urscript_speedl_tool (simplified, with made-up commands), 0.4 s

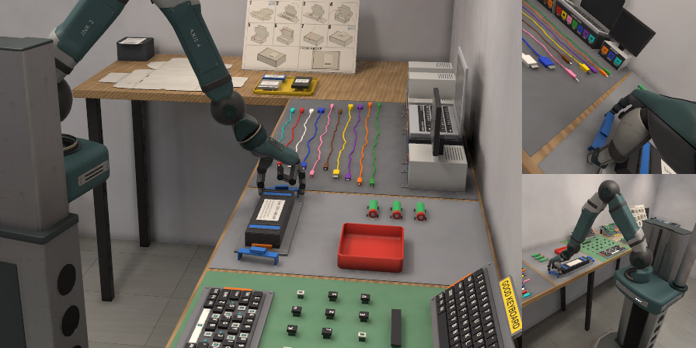R 45 662 1691, 1 99 13, 100 -1 -1, 50, tips 15 3 125, 15 91 125, 7 45 63. Base. Camera 681, 0 35 94, 100 0 0

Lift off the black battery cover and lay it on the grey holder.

speedl(in_tool([-0.009, -0.004, -0.087, 0.00, -0.02, 0.02]), a=5)
rq_move(106)
set_thumb([0.000, -0.007, 0.000])
set_index([0.000, 0.007, 0.000])
set_middle([0.000, -0.003, 0.017])
set_base([0.000, 0.000, 0.000])
